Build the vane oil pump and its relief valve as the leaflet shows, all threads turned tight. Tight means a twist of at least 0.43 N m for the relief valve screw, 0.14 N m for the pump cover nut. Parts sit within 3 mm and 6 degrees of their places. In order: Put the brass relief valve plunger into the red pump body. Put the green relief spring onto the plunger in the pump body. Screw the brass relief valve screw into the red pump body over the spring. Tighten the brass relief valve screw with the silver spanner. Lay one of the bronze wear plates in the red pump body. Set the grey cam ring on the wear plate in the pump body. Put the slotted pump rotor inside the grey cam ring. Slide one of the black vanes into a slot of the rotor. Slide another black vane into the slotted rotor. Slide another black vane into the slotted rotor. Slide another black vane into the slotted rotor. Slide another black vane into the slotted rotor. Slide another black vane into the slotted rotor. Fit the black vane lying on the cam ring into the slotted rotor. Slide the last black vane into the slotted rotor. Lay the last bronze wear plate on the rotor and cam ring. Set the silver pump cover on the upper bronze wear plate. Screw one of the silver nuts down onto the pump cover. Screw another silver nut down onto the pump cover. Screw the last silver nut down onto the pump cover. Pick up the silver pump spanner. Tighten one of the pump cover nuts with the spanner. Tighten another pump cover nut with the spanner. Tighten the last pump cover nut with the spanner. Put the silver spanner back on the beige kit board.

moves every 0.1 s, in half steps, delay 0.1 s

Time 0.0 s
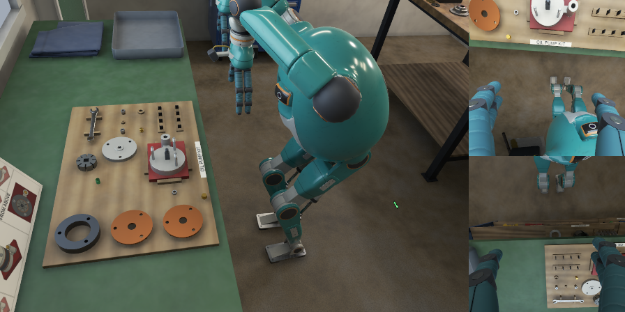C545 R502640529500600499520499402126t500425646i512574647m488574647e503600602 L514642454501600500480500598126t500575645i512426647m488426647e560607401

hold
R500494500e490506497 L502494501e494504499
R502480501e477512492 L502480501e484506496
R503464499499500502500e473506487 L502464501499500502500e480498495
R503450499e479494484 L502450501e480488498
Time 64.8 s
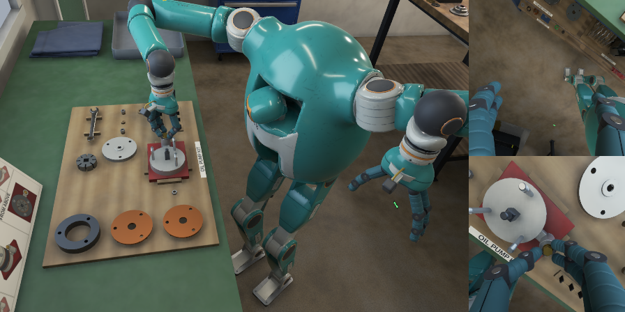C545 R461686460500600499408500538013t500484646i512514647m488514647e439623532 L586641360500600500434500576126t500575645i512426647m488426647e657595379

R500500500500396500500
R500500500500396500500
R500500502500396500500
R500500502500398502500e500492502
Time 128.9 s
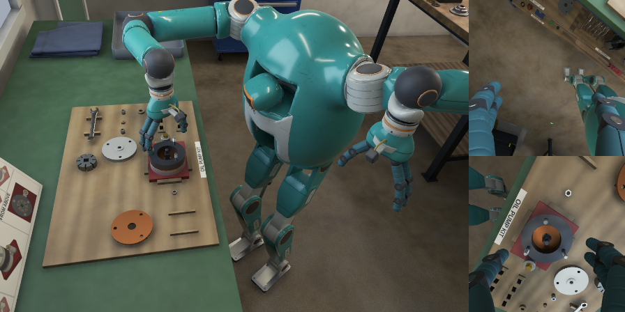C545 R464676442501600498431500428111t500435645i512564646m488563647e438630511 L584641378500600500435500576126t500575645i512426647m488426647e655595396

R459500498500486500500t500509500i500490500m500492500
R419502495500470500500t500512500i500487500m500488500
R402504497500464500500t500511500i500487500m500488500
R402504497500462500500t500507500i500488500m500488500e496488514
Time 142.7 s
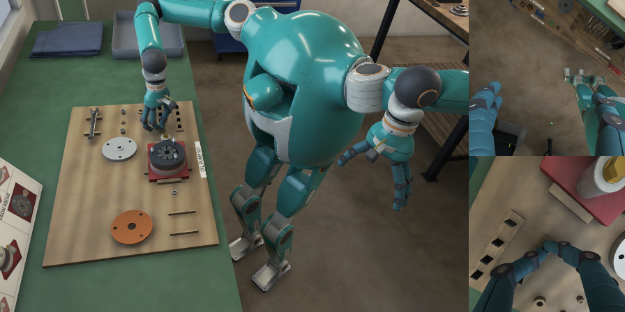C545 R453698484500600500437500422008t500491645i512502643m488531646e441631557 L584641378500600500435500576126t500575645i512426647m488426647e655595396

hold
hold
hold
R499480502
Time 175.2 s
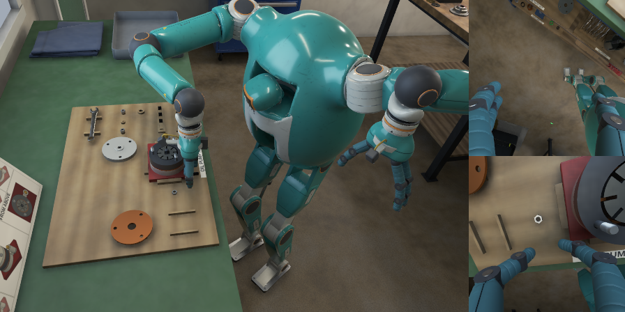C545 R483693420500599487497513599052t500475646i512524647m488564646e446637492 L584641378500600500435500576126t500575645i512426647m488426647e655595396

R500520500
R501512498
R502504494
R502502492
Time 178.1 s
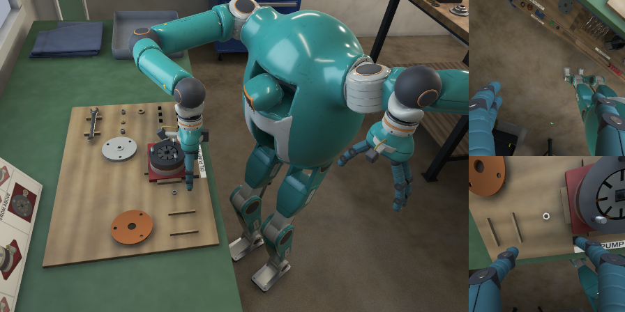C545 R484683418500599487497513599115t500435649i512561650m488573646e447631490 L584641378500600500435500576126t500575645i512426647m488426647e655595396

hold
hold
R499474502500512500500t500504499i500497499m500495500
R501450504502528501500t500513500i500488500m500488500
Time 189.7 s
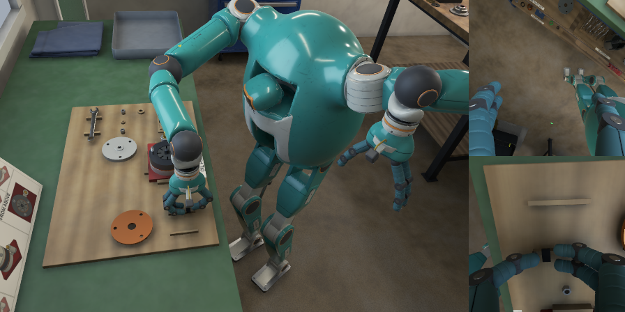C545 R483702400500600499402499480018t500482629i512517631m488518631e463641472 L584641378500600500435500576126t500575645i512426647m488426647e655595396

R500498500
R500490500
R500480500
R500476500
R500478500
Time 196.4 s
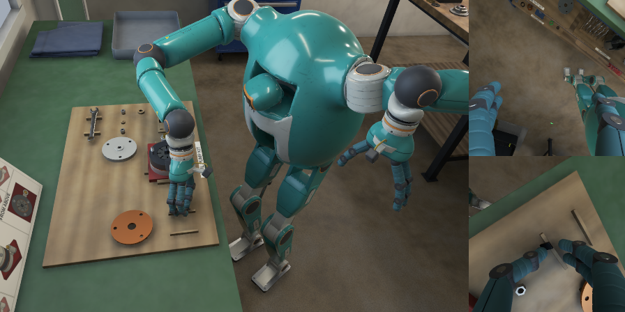C545 R481699401506595468465472411019t500492645i512525647m488531647e449643489 L584641378500600500435500576126t500575645i512426647m488426647e655595396

R500502500498500499500
Rt500499502
R500502500498500499500t500500501
R500502500498500499500
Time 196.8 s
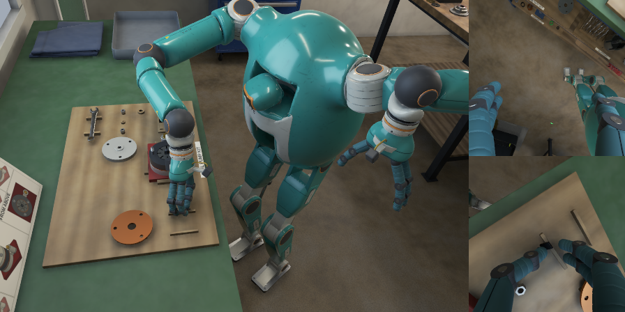C545 R481699402507594467465471411018t500492646i512525647m488531647e449643490 L584641378500600500435500576126t500575645i512426647m488426647e655595396

R500504500496500499500t500500499
hold
Rt500499498
R498500499498500499500
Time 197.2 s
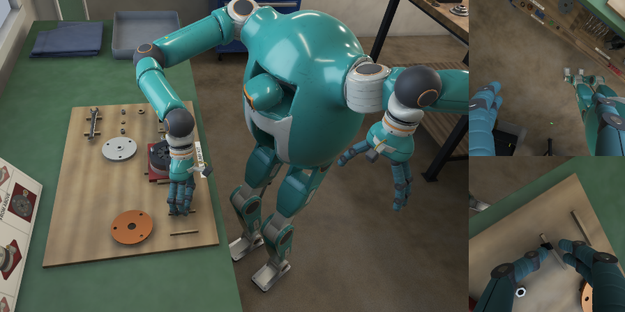C545 R481700402507594465465470411018t500493644i512525647m488531647e449643490 L584641378500600500435500576126t500575645i512426647m488426647e655595396

Rt500498499
R500500500496500499500t500500501
hold
R499500502498500499500
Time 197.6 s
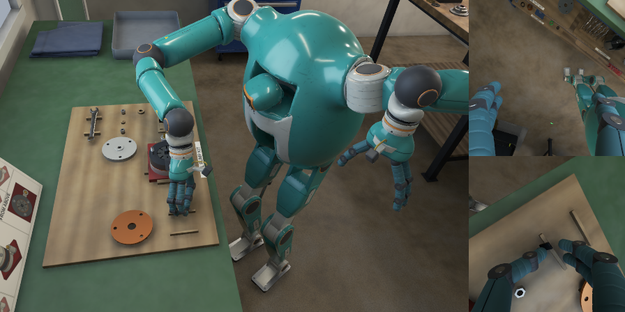C545 R481700402508593464465468412018t500492644i512525647m488531647e448644491 L584641378500600500435500576126t500575645i512426647m488426647e655595396

R498500499498500499500t500501501
Rt500501500
R500500500498500499500
hold
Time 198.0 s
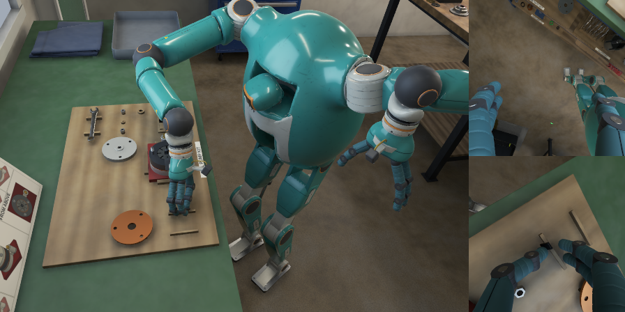C545 R481699402508592462465467412017t500493645i512525647m488531647e448644492 L584641378500600500435500576126t500575645i512426647m488426647e655595396

R500500500496500501500
hold
R500502500498500499500t500499500
hold
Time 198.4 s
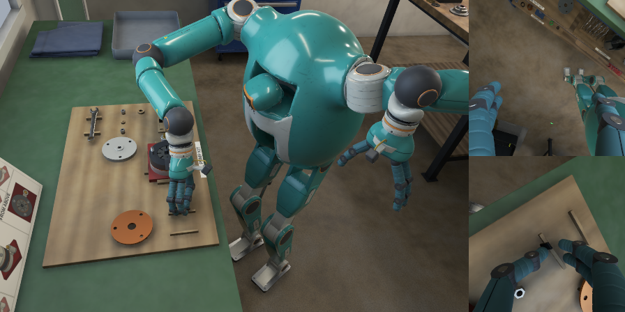C545 R481699401508592460465465413017t500493645i512525647m488531647e448645493 L584641378500600500435500576126t500575645i512426647m488426647e655595396

R500500500498500499500
R500500500496500499500
hold
R499500502498500499500
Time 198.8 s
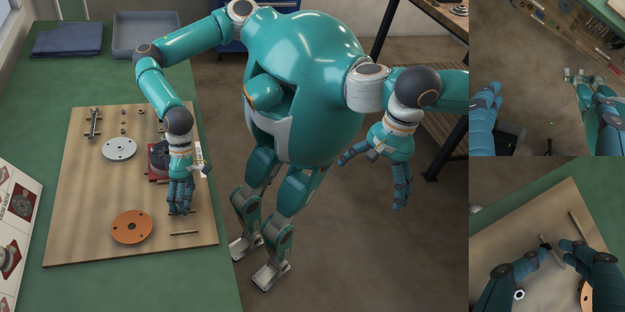C545 R481699401508591459465464414018t500493645i512525647m488531647e447645494 L584641378500600500435500576126t500575645i512426647m488426647e655595396

R500500500498500499500
hold
R500500500498500499500
R500500500496500499500
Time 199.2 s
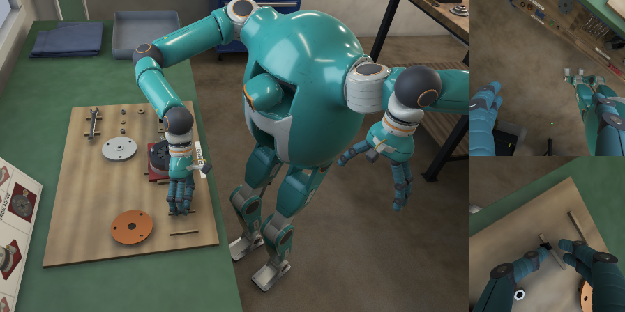C545 R481699401509590458465463414018t500493645i512525647m488531647e447646495 L584641378500600500435500576126t500575645i512426647m488426647e655595396

hold
R500500500498500499500
R500500500498500499500
hold
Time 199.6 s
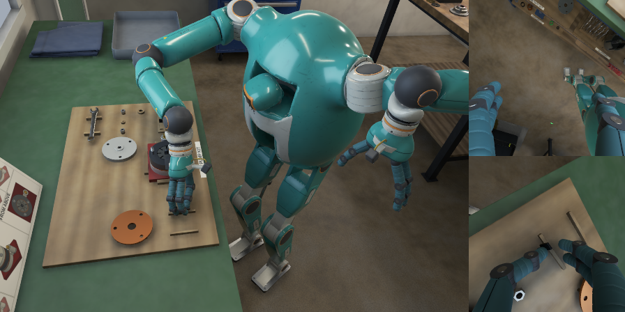C545 R481699401509589456464462415018t500493645i512525647m488531647e447646496 L584641378500600500435500576126t500575645i512426647m488426647e655595396

R500500500498500499500
R500500500496500499500
hold
hold
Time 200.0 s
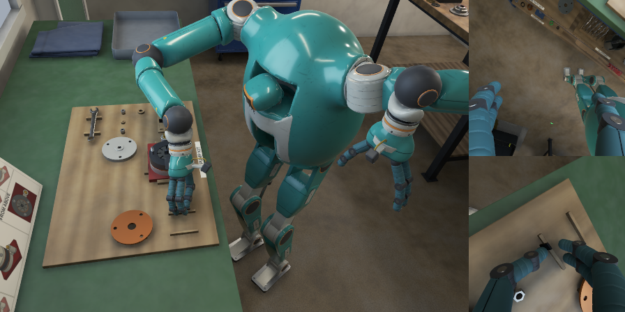C545 R481699401509588454464460416018t500492645i512525647m488531647e446647497 L584641378500600500435500576126t500575645i512426647m488426647e655595396

R500498500498500501500
hold
R500500500498500499500
R498500499496500499500
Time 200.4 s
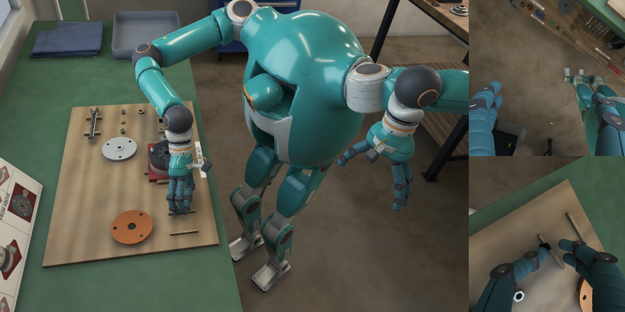C545 R481699401509588453464459416018t500492645i512525647m488531647e446647497 L584641378500600500435500576126t500575645i512426647m488426647e655595396

hold
R500500500498500499500
hold
hold
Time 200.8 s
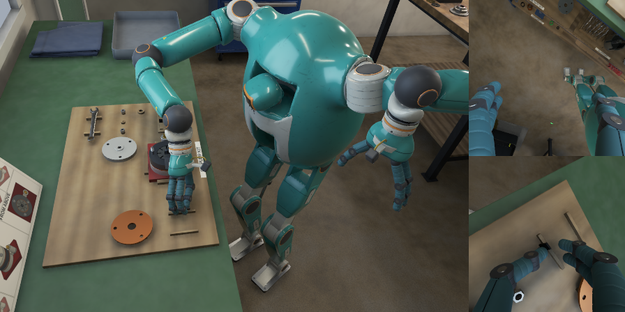C545 R481699401510587452464458417018t500492645i512525647m488531647e446647498 L584641378500600500435500576126t500575645i512426647m488426647e655595396

hold
Ri500489501
hold
Ri500488500
Ri500488498
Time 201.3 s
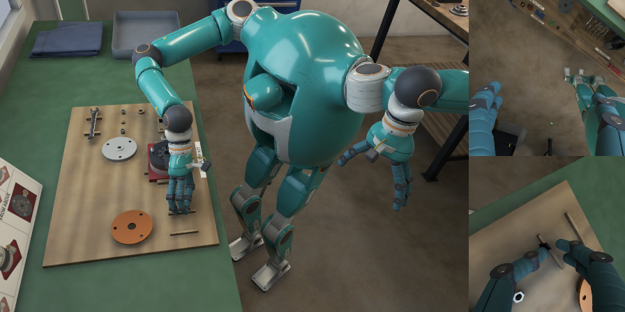C545 R481699401510587452464458417014t500492645i512517648m488531647e446647498 L584641378500600500435500576126t500575645i512426647m488426647e655595396

Ri500491498
hold
Rt500501500i500494498
Ri500493498
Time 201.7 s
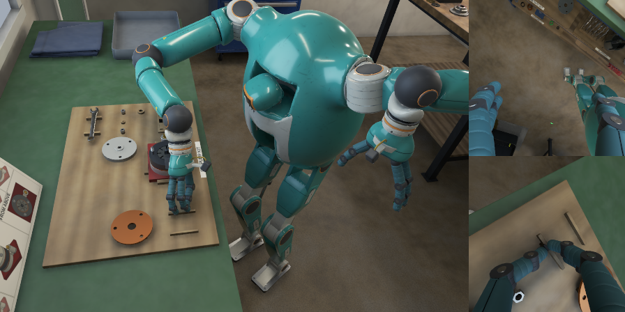C545 R481699401510587452464458417010t500492645i512508646m488531647e446647498 L584641378500600500435500576126t500575645i512426647m488426647e655595396

Rt500502499i500492497
Rt500503499i500492497
hold
Rt500504498i500494497
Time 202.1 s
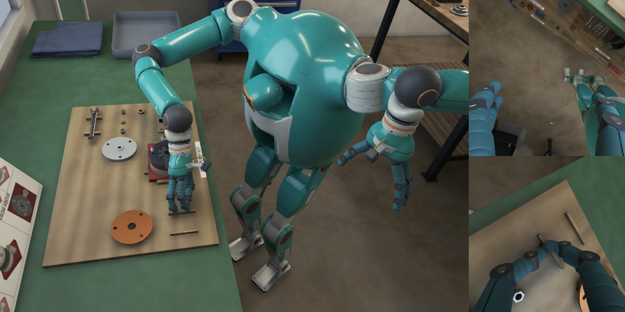C545 R481699401510587452464458417009t500492645i512505645m488531647e446647498 L584641378500600500435500576126t500575645i512426647m488426647e655595396

R500500500498500499500t500505498i500496497
R499500502
R499500504
R499500504
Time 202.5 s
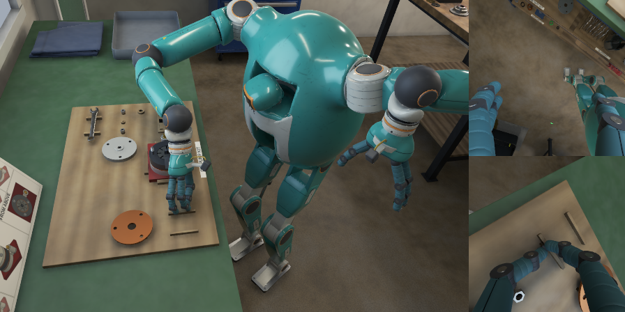C545 R481699402510587451464457417008t500493645i512505645m488531647e446648499 L584641378500600500435500576126t500575645i512426647m488426647e655595396

R499500504
R499500504
R501500504
hold
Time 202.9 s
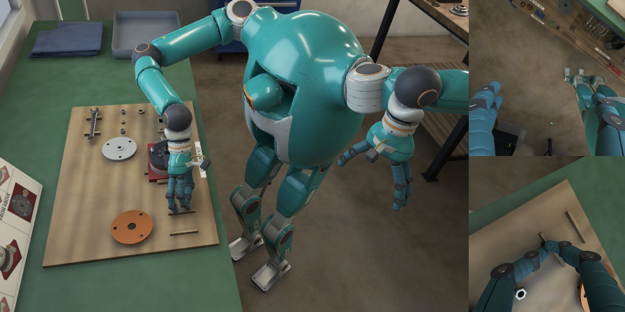C545 R481699403510587451464457417008t500493645i512505644m488531647e445648500 L584641378500600500435500576126t500575645i512426647m488426647e655595396

hold
R498502499
hold
Rt500499500i500497498
